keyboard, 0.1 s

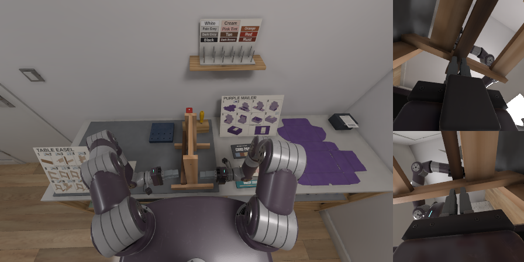R 30 760 284, -100 1 -3, 1 100 0, 12. L -105 761 294, 98 3 17, -1 -97 25, 10. Base. Head -1 53. Camera 925, 0 80 60, 100 0 0

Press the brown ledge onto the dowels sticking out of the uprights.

R> d15 r7 z33 L> a8 r10 w10 q3 z13
